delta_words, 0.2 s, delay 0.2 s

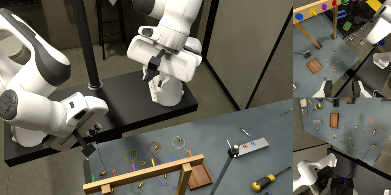R -165 660 448, 53 80 30, -71 60 -36, 16. L 22 523 531, -34 84 -42, -90 -16 40, 35. Camera 970, 0 75 66, 100 0 0

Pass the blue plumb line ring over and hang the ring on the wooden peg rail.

R right 20 up 35 away 6 tipaway 8 ccw 2 tipright 14 close 6 L left 36 down 39 near 11 tipnear 10 cw 12 tipleft 4 close 7
